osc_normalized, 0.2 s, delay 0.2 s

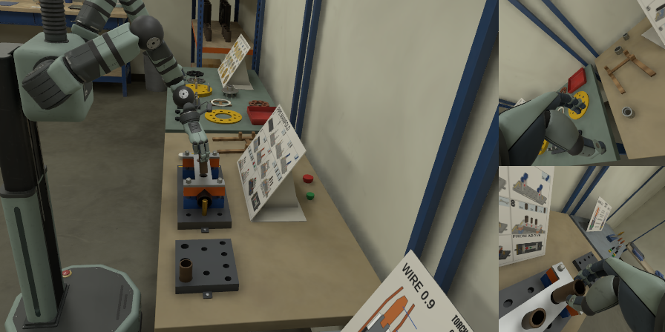R 492 -144 189, 12 1 -99, 27 -96 2, 20, tips 13 22 104, 20 56 106, 5 54 105, -9 36 47. L 409 429 252, 0 0 -100, -91 -41 0, 62, tips 13 -2 105, 20 -77 106, 6 -77 105, -8 -34 55. Base. Camera 398 -1370 808, 18 87 -46, 98 -16 8

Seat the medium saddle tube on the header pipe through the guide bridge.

[0.000, 0.000, 0.000, 0.000, 0.000, 0.000, 0.87, 0.000, 0.000, 0.000, 0.000, 0.000, 0.000, 0.000, 0.000, 0.000, 0.000, 0.000, 0.000, 0.000, 0.000, 0.000, 0.000, 0.000, 0.000, -0.54, 0.000, 0.000, 0.000, 0.000, 0.000, 0.000, 0.000, 0.000, 0.000, 0.000, 0.000, 0.000, 0.000, 0.000, 0.000]
